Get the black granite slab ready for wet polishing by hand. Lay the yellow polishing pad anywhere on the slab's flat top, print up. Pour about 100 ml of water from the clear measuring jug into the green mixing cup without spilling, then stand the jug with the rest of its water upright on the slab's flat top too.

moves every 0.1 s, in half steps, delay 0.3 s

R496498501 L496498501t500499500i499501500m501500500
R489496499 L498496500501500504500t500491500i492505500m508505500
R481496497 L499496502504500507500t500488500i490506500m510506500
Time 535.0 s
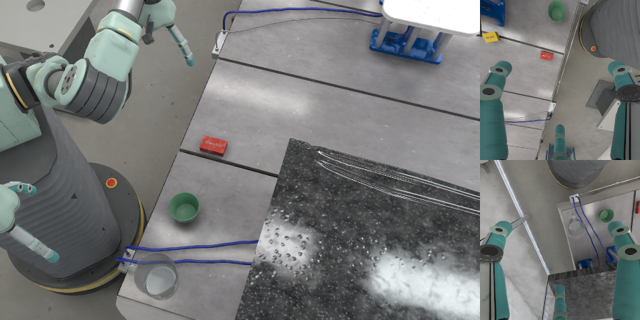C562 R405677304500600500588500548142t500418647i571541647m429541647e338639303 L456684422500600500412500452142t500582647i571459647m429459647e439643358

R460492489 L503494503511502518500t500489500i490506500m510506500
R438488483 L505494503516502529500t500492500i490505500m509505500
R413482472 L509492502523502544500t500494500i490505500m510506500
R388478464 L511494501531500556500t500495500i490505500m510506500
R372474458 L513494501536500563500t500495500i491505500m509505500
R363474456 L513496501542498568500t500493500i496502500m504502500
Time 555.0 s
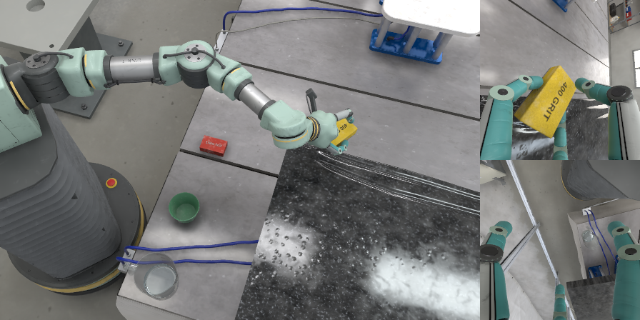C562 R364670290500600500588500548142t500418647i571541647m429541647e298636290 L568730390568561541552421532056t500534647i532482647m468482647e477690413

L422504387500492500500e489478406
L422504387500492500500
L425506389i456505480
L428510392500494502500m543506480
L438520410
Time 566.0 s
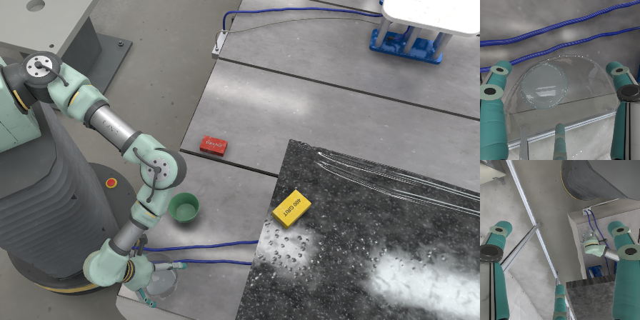C562 R364670290500600500588500548142t500418647i571541647m429541647e298635290 L447801313541590512587457525138t500574647i571459647m436463647e459716357

Lt500506500i498501500m501500500
Lt500493502i481511505m516509501
Lt500478503i464521506m532519499
Lt500465501i456525503m544526493
Lt500466500i469518501m544527492
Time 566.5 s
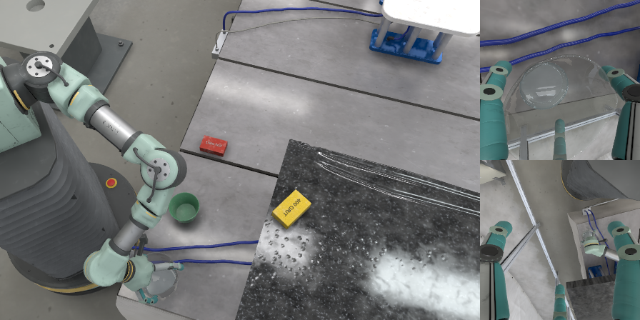C562 R364670290500600500588500548142t500418647i571541647m429541647e298635290 L448801313541590512587457525128t500571647i568461648m443467647e459716357

Li471517501m544527492
Lt500470500i471518501m544528491
Lm543529492
hold
Lt499469501i472518502m542531492
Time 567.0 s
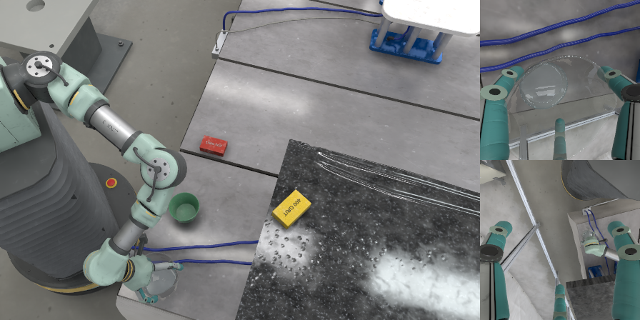C562 R364670290500600500588500548142t500418647i571541647m429541647e298635290 L448801313542590512586457526117t500568647i557467650m444468647e459715357

hold
L500494500
L500484500t499468501i473518501m541532491
L500462500
L498434500t499468501i474518501m541533491
L496404509500498502500t499468501i475518502m541534491
L492380527500494506500t499468501i476518502
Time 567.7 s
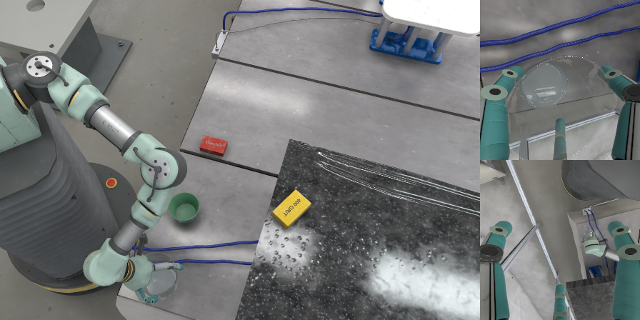C562 R364670290500600500588500548142t500418647i571541647m429541647e298636290 L448800313542590512587457525117t500568647i557467650m444468647e459714357

L488386559502488516500t498468501i477517502
L483418595502480526500t498468501i478517502m542535491
L477458623505474536500t498468501
L477490640506468540500t498468501i479516502m542535490
L476510644505468544500t498468501i480516502m541536490
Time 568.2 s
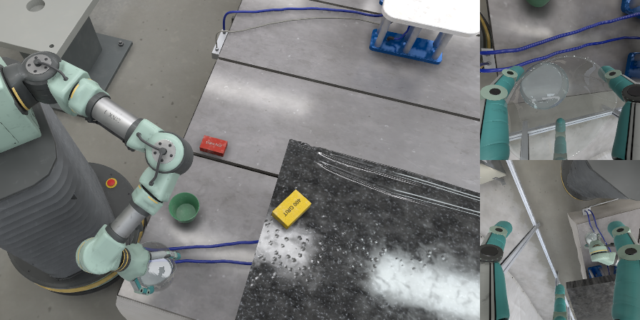C562 R364670290500600500588500548142t500418647i571541647m429541647e298635290 L446781320535593514588463530117t500569647i557467650m444469647e466702365

L477522646505468546500t498468501i481515502
L478528642504472550500t498468501
L478534635505476554500t498467501i482514502m541537489e517530661
L483536620503482555500t498467501i483514502e508518646
L487536598500488551500t498467501i484514502m541538489
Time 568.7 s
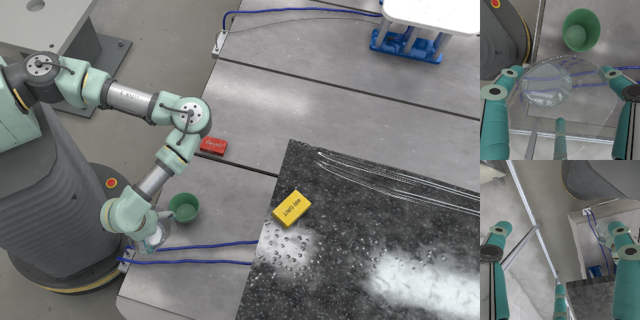C562 R364670290500600500588500548142t500418647i571541647m429541647e298636290 L441783348502598521587488547117t500569647i558467650m444469647e475708394

L492534576500492548500t498467501i485513502
L494530559498496542500t498467501m541538488
L497524544498498533500t498467501i486512502
L497518530498500525500t498467501i487512502m541539488
L498510517498500517500t498467501
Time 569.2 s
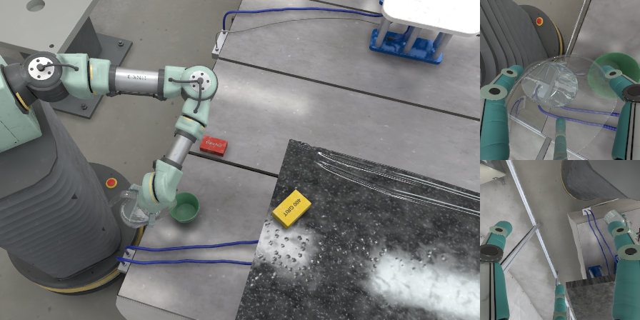C562 R364670291500600500588500548142t500418647i571541647m429541647e298636290 L438791368467592522582517555117t500569647i559468650m444469648e476712418

L498502509t498467501i488512502
Lt497467501
Lt497467501m541538488
Lt497467501
Lt497467501
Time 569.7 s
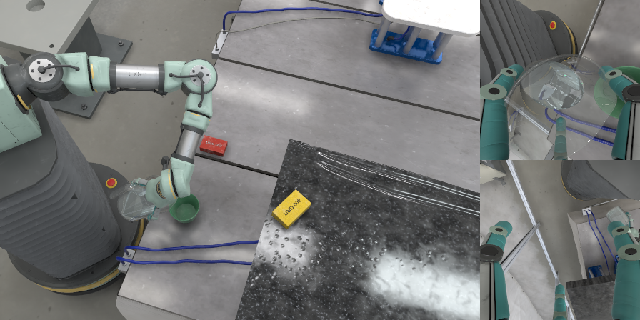C562 R364670290500600500588500548142t500418647i571541647m429541647e298636290 L437794372456588521579527555117t500569647i560468650m445470648e475712422

Lt497467501
Lt497467501
Lt497466501i488511503
L496494501500500502500t498466501
Lt498466501
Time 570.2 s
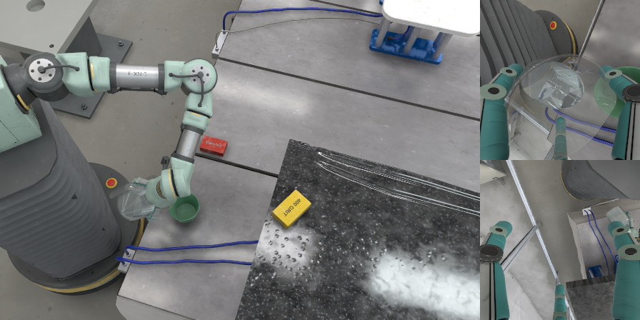C562 R364670290500600500588500548142t500418647i571541647m429541647e298636290 L437794372456588521579527555117t500569647i560468650m445470648e475712422

Lt498466501
Lt498466501
L498496499t498466501
Lt498466501
Lt498466501
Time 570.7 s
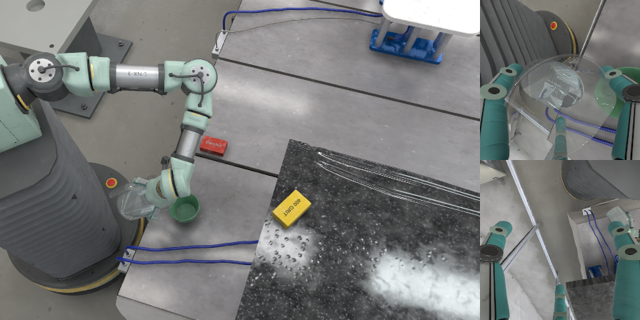C562 R364670290500600500588500548142t500418647i571541647m429541647e298636290 L437794372456587521579527555117t500569647i561468650m446471648e475712422

L503494495499498502500t498466501
L506492492499496504500t498466501
L508494492498496509500t498466501i488511502
L505498495499498513500t498466501
L506502499499500519500t498466501
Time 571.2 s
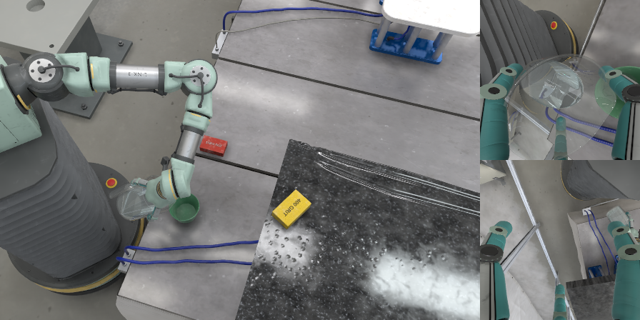C562 R364670290500600500588500548142t500418647i571541647m429541647e298636290 L437794371455587520579528555117t500569647i561468650m446471648e475713422

L504504501499500521500t498466501
L507506502498500523500t498466501
L509506502498500525500t498466501
L509504502498500525500t498466501
L508500500498500523500t498466501
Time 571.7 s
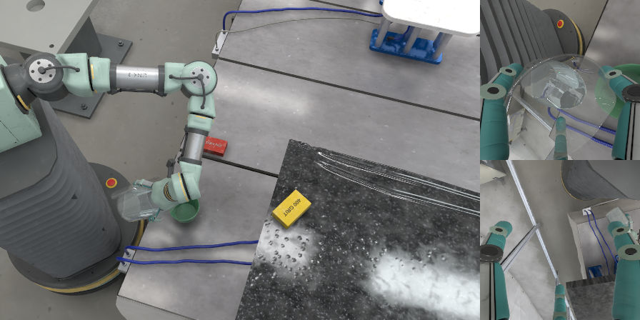C562 R364670290500600500588500548142t500418647i571541647m429541647e298636290 L439795371446582519575536556117t500569647i561468650m446471648e475714421

L506496500497500521500t498466501
L506494500499500519500t498466501
L504492501500500515500t498466501
L502492501499500511500t498466501
L500494502500500506500t498466501
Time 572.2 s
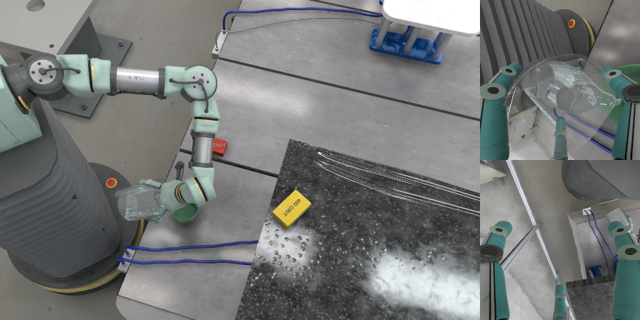C562 R364670290500600500588500548142t500418647i571541647m429541647e298636290 L440796371434573518568548555117t500569647i561469650m446471648e475716420

Lt498466501
Lt498466501
Lt498466501
Lt498466501
Lt498466501
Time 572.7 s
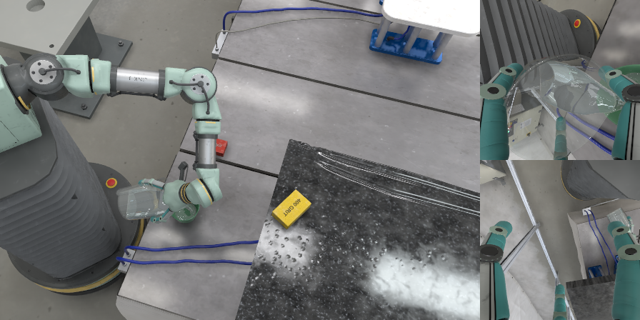C562 R364670290500600500588500548142t500418647i571541647m429541647e298636290 L441796371431570518566551555117t500569647i561469650m446471648e475717419

Lt498466501
Lt498466501
Lt498466501
Lt498466501
Lt498466501
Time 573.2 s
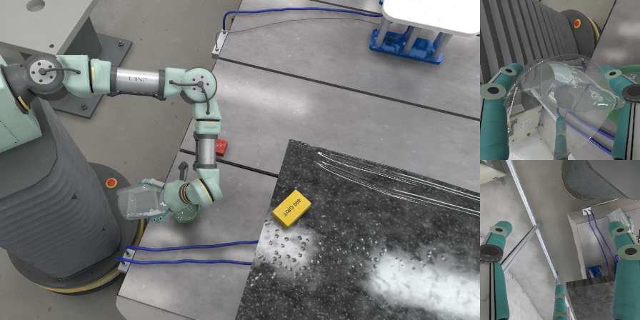C562 R364670290500600500588500548142t500418647i571541647m429541647e298636290 L441796371431570518566551555117t500569647i561469650m446471648e475717419

Lt498466501i487511503
Lt498466501
Lt498466501
Lt498466501
Lt498466501
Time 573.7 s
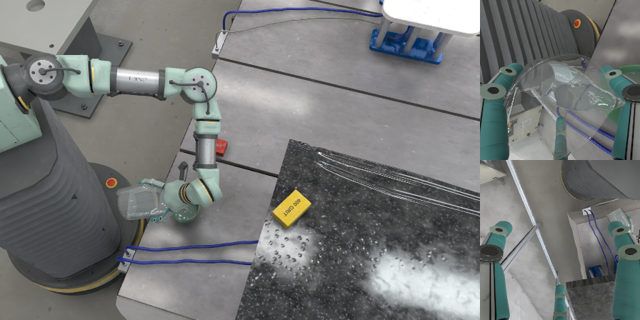C562 R364670290500600500588500548142t500418647i571541647m429541647e298636290 L441796371431570518566551555117t500569647i561468650m446471648e475717419

Lt498465501
Lt498465501
Lt498466501
L498494500500500500500t498466501
L496496499501500496500t498465501
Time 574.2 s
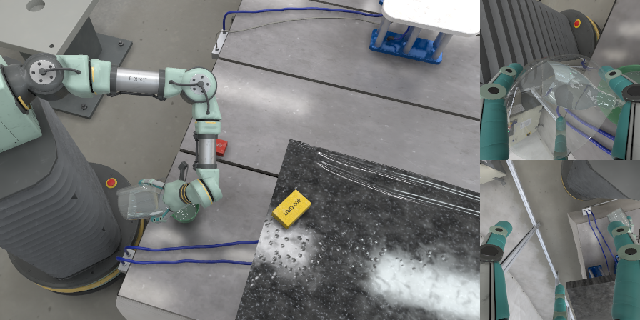C562 R364670290500600500588500548142t500418647i571541647m429541647e298636290 L441796371431570518566551555117t500569647i561468650m446471648e475717419

L494496500500500490500t498465501
L489496499500500484500t498465501
L485494500502500477500t498465501
L484490500501500473500t498465501
L485486500501500471500t498465501
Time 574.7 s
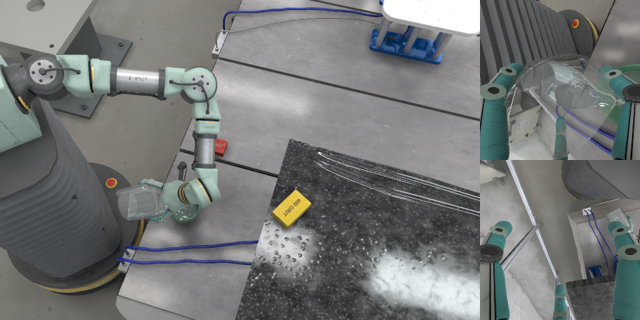C562 R364670290500600500588500548142t500418647i571541647m429541647e298636290 L441796371433572518568549555117t500569647i561468650m446471648e475716420

L487486499500500475500t498465501i486510503
L492486500502500483500t498465501
Lt498465501
Lt498465501
Lt498466501
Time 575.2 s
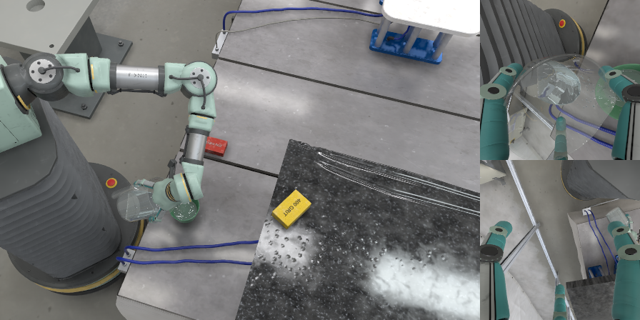C562 R364670290500600500588500548142t500418647i571541647m429541647e298636290 L438795370448583519576535555117t500569647i561468650m446471648e475714422

L498496500500500500500t498465501
Lt498465501
Lt498465501
Lt498465501
Lt498465501
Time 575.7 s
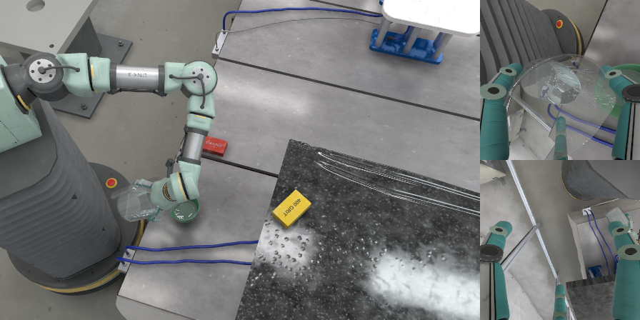C562 R364670290500600500588500548142t500418647i571541647m429541647e298636290 L438795370449584520576533556117t500569647i561468650m446471648e475713422

Lt498465501
Lt498465501
Lt498465501
Lt498465501
Lt498465501
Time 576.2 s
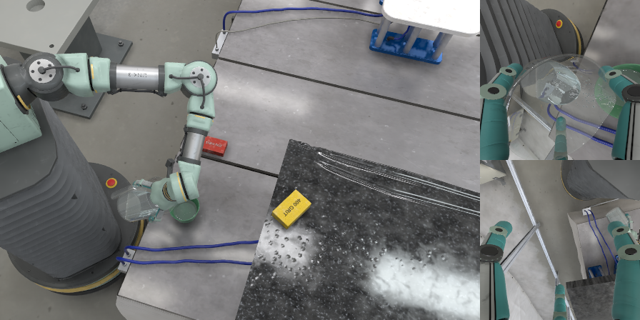C562 R364670290500600500588500548142t500418647i571541647m429541647e298636290 L438795370450584520576533556117t500569647i561468650m446471648e475713422

L496494501500500498500t498465501
L496492501500500494500t498465501
L494486500500500485500t498465501
L492482500500500477500t498465501
L490478500502500467500t498465501
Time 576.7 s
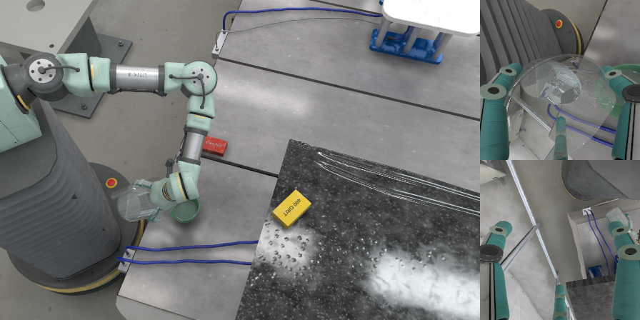C562 R364670290500600500588500548142t500418647i571541647m429541647e298636290 L438795370451585520577532556117t500569647i561468650m446471648e475713422

L488474501502500458500t498465501
L491464496503502454500t498465501
L498452490502504450500t498465501
L515428478499510453500t498465501e507470453
L533404467498516457500t498465501e508454451
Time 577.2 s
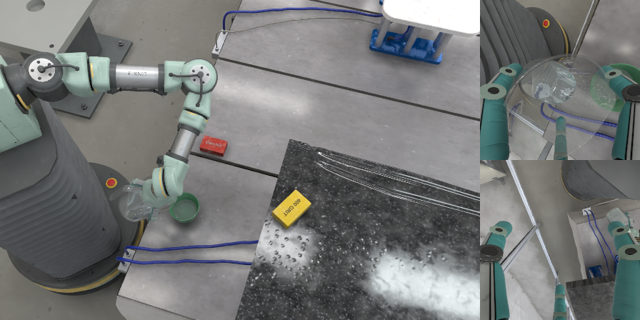C562 R364670290500600500588500548142t500418647i571541647m429541647e298636290 L437791371471593521582513556117t500569647i561468650m446471648e476711421

L549384457496524466500t498465501e508440457
L560374452495528472500t498466501e505434464
Re504500499 L564370451494530477500t498466501e503428472
L566370451495528479500t498466501m539537488
L566370451495528481500t498466501
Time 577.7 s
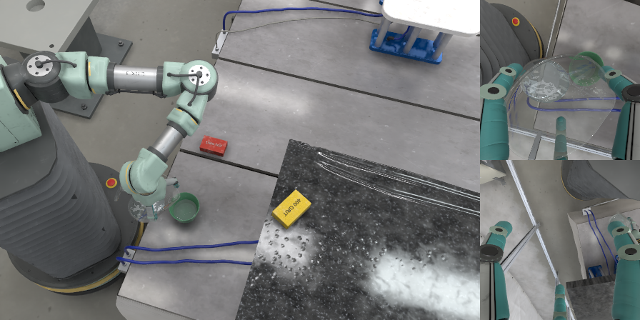C562 R364670290500600500588500548142t500418647i571541647m429541647e298636290 L445774364501598520588490546117t500569647i561468650m446471648e477703413

L565370449495528481500t498466501
L565370449495530479500t498466501
L565370449495530479500t498466501
L565372449495530479500t498466501
L567374448495530479500t498466501
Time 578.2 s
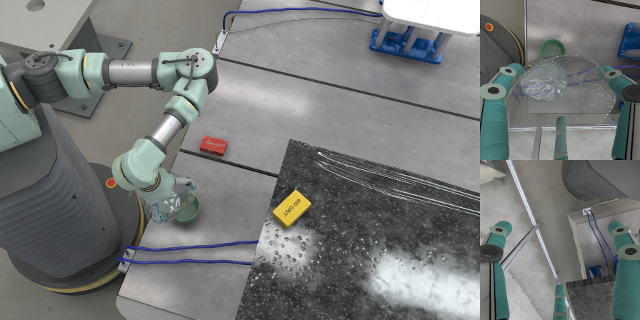C562 R364670290500600500588500548142t500418647i571541647m429541647e298635290 L460749353518597514593478528117t500569647i561468650m446471648e477688409

L572380443495530481500t498466501
L579388437493532481500t498466501
L587402429494534483500t498466501
L594414421494536485500t498466501
L600432415497536486500t498466501
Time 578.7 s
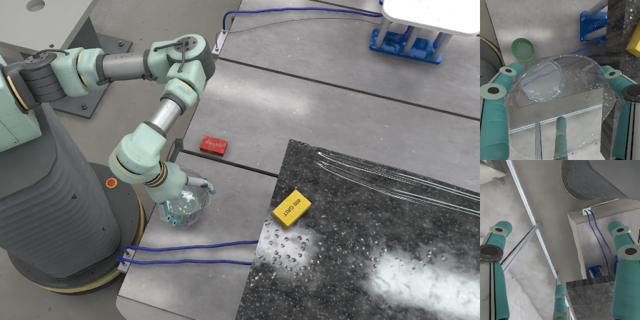C562 R364670290500600500588500548142t500418647i571541647m429541647e298635290 L475725342533594505594466509117t500569647i561468650m446471648e475675406

L605448410497536488500t498466501
L608468405498534492500t498466501
L610484402497534495500t498466501
L609498401497534497500t498466501
L609506399497534497500t498466501
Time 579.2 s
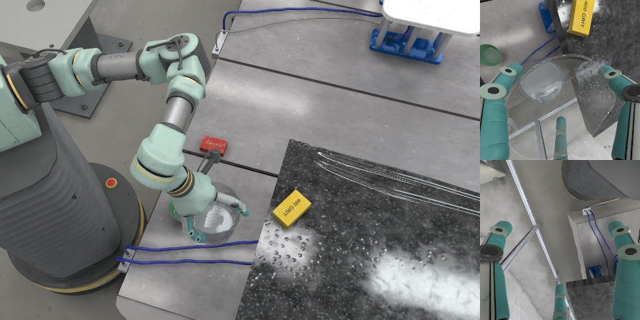C562 R364670290500600500588500548142t500418647i571541647m429541647e298635290 L495713325540591494591459488117t500569647i561468650m446471648e472670398

L600510405497530497500t498466501
L592512413497528497500t498466501
L579516427498524499500t498466501
L564524441498520499500t498466501
L545532458500514498500t498466501
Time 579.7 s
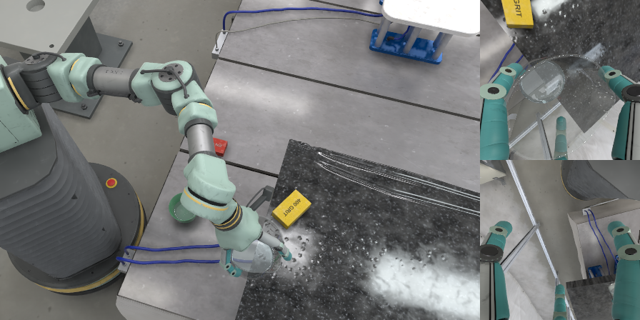C562 R364670290500600500588500548142t500418647i571541647m429541647e298635290 L517714305538591485585459469117t500569647i561468650m446471648e469673379

L527536475t498466501
L511536487500504498500t498466501
L501532496t498466501
L496524501t498466501
L494514501t498466501
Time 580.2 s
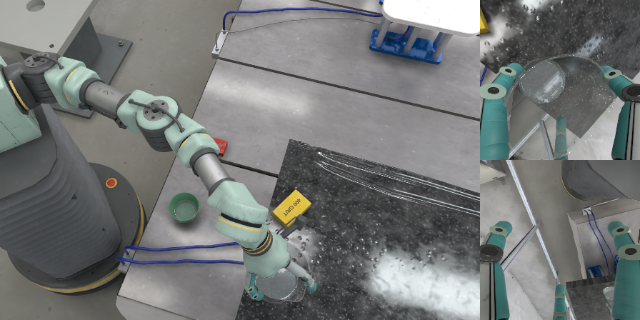C562 R364670290500600500588500548142t500418647i571541647m429541647e298635290 L527721296537591481582458461117t500569647i561468650m446471648e463678363

L493504504500500498500t498466501
Lt498466501
Lt498465501
Lt498465501
Lt498465501
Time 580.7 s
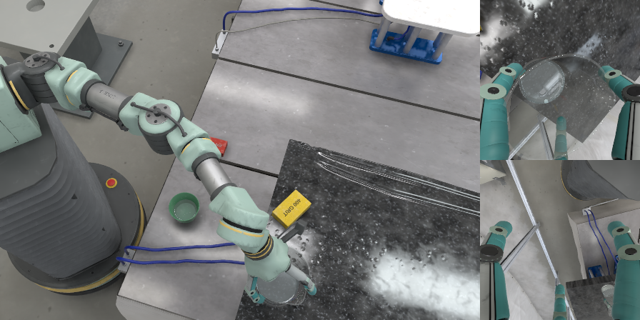C562 R364670291500600500588500548142t500418647i571541647m429541647e298635290 L527724295538590480581457460117t500569647i561468650m446472648e464680365

Lt498465501
Lt498465501
L495494503500500500500t498465501
Lt498465501
Lt498465501
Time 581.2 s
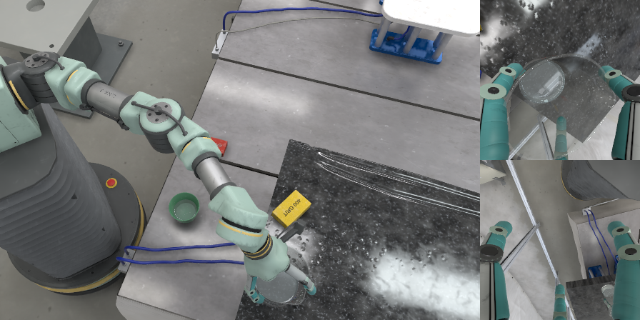C562 R364670290500600500588500548142t500418647i571541647m429541647e298635290 L527724295538590480581457461117t500569647i561468650m446472648e464680365

Lt498465501
L495494503500500500500t498465501
Lt498465501
Lt498465501
Lt498465501
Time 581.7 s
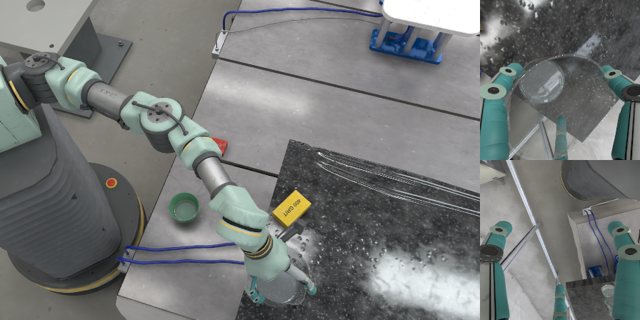C562 R364670290500600500588500548142t500418647i571541647m429541647e298635290 L527724295537590479582457461117t500569647i561468650m446472648e464680365

Lt498467501i486510502m540534488
L495496503t499484502i494505502m520515499
Lt500501500i501500500m499500500
Lt500502500i501499500m498500500
Lt500502500i502499501m497500500
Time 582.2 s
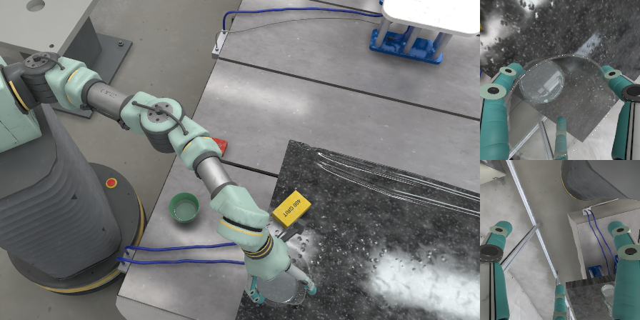C562 R364670290500600500588500548142t500418647i571541647m429541647e298635290 L527724295537590479582457461117t500569647i561468650m446471648e464680365

Lt500502501m497499501
Lt500506500i503498500m490493500
Lt500507499i504496498m490492499
Lt500506499i505494497
Lt500502500i506493497m496496499
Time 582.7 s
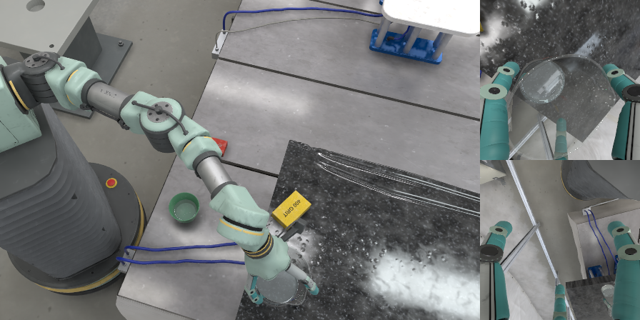C562 R364670291500600500588500548142t500418647i571541647m429541647e298635290 L527724296537590479582457461130t500575647i566465650m440468649e464680365

Li505494497m498498499
Lt500498500
hold
hold
Li500501500
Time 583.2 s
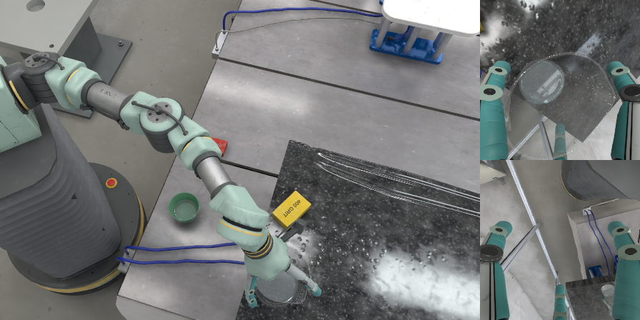C562 R364670290500600500588500548142t500418647i571541647m429541647e298635290 L527724296537590479582457461142t500580647i573456646m432461647e464680365

Li499502500
L493496504i499502501
L493496504501500498500i498502501
hold
hold
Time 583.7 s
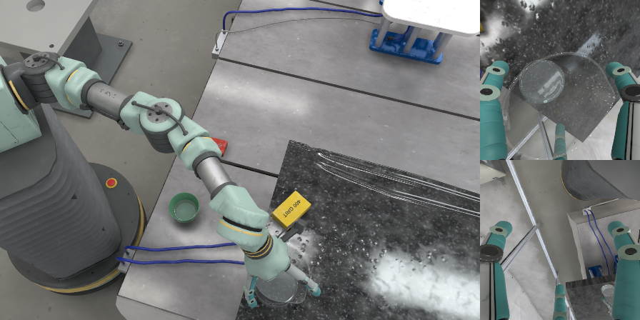C562 R364670290500600500588500548142t500418647i571541647m429541647e298635290 L527724295537590479582457461142t500579646i573457645m431461647e464680365

hold
L495496503t500501501m499499500
L495490503t500503501m498498500
L493482504t500503500
L489462505m499499500
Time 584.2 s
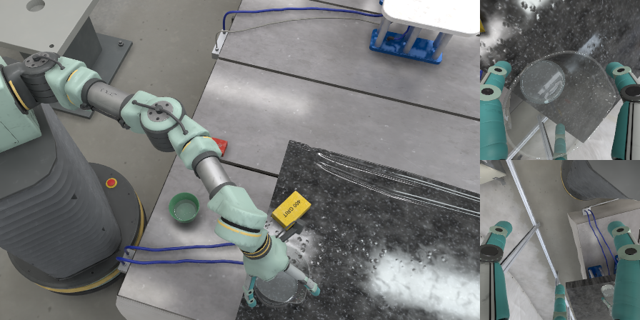C562 R364670290500600500588500548142t500418647i571541647m429541647e298635290 L527724296538590480581457461142t500579646i571458646m431461647e464680366

L484440508
L476412510
L467394515
L445392518
L427400522
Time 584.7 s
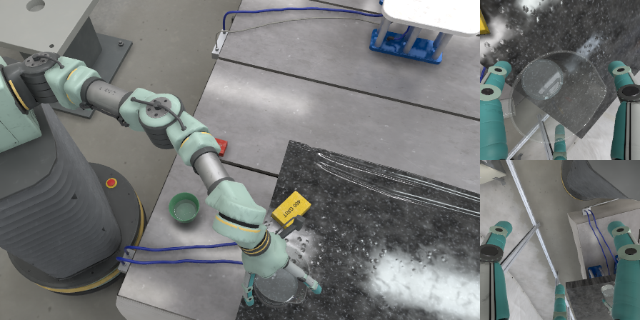C562 R364670290500600500588500548142t500418647i571541647m429541647e298635290 L526718296538590480581457461142t500582647i571458646m429459647e464678366

L421420524
L427436522
L442454517
L459468510
L475482506
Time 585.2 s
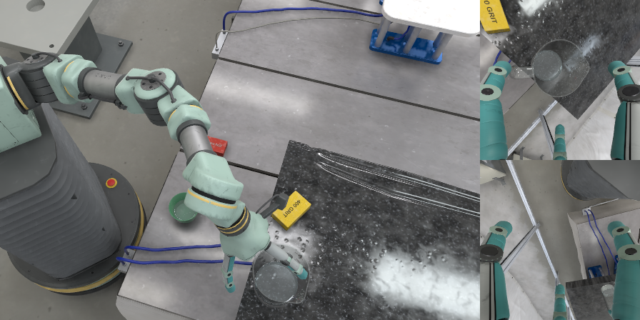C562 R364670291500600500588500548142t500418647i571541647m429541647e298635290 L513698300539590480581456461142t500582646i571458646m429459647e464665375

hold
hold
hold
hold
hold
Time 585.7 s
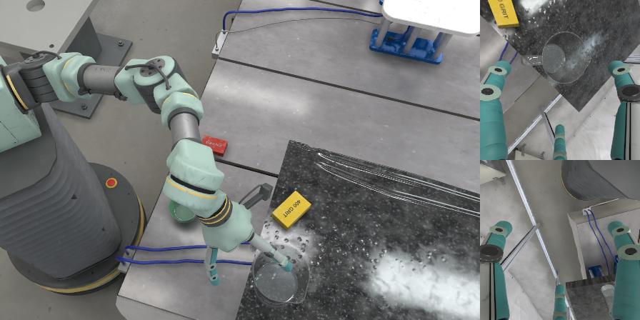C562 R364670290500600500588500548142t500418647i571541647m429541647e298635290 L508694301538590480581457461142t500582646i571458646m429459647e464662377

hold
L498496499
hold
hold
L496496501
